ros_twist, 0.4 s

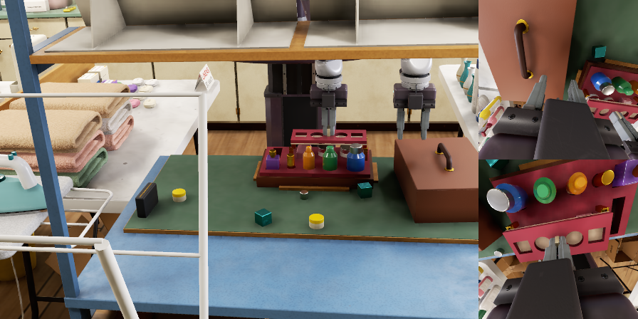R 357 116 123, 0 0 -100, 0 -100 0, 7. L 466 322 158, 0 0 -100, -1 -100 0, 45. Base. Camera 1955 171 750, -90 -17 -40, -16 98 -6

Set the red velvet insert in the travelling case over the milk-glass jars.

right_twist: {linear: {x: 0.000, y: -0.002, z: -0.032}, angular: {x: 0.02, y: -0.01, z: 0.02}}
right_gripper: {position: 0.000}
left_twist: {linear: {x: 0.000, y: 0.000, z: 0.000}, angular: {x: 0.00, y: 0.00, z: 0.00}}
left_gripper: {position: 0.045}
cmd_vel: {linear: {x: 0.000, y: 0.000}, angular: {z: 0.000}}
